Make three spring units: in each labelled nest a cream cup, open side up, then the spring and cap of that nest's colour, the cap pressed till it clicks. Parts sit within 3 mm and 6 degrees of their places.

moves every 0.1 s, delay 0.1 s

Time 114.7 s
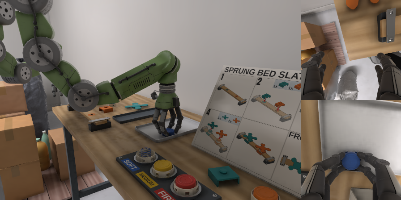C513 R515579457500600500577500564028t519479646i518523646m482523646r482478646e444539436 L364565582500600500531500405126t518574647i518426647m482426647r482574647e348528511

R495464486
R492469473i500485495m500485495r500514495
R489478461t499512496i500483494m500483494r500516495
R488488454t499514495i500481493m500481493r500518494
R488495451i500480493m500480493r500519494
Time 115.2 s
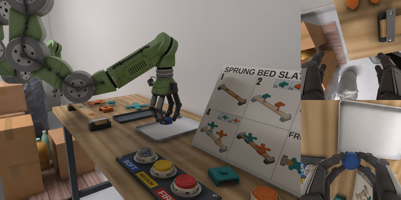C513 R511564444501600501576499564028t519479646i518523646m482523646r482478646e439530431 L363565582500600500531500405126t518574647i518426647m482426647r482574647e348528511

R488499451
R486500451
R483501453
R480502457
R479504464
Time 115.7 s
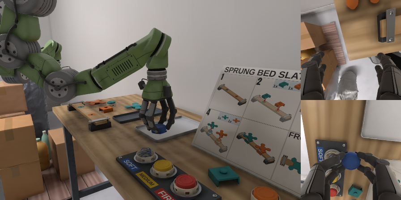C513 R503564418500600501576499564028t518479646i518523646m482523646r482478646e430529426 L364565582500600500531500405126t518574647i518426647m482426647r482574647e348528511

R480508472
R485511482
R490512490t500512496i500483495m500483495r500515495
R496509495t500510497i500486496m500486496r500512496
R499505498
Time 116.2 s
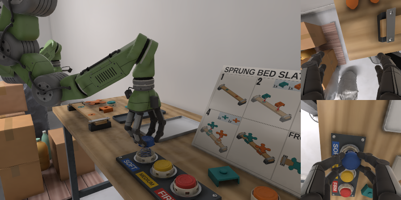C513 R495569408500600500576500564028t519479646i518523646m482523646r482478646e424533425 L364565582500600500531500405126t518574647i518426647m482426647r482574647e348528511

R499502499
hold
hold
hold
R499506500495500496500
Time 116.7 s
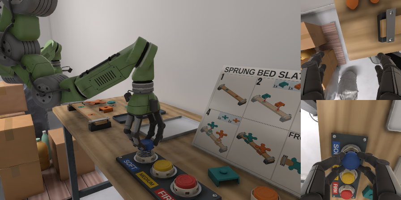C513 R495570407500600500577500564028t519479647i518523646m482523646r482478646e424533425 L364565582500600500531500405126t518574647i518426647m482426647r482574647e348528511

R499511501490500492500e479513506
R498511501490500492500e478511506
R498508501494500494500
R498504501497500496500
R498501502500500499500
